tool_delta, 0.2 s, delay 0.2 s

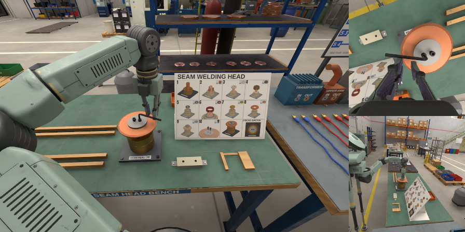R -85 349 437, -1 100 1, -97 -1 25, 20. Base. Head -4 40. Camera 538, 0 64 77, 100 0 0

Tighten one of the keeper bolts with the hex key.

R568529499501501501501 B500500500 E499500
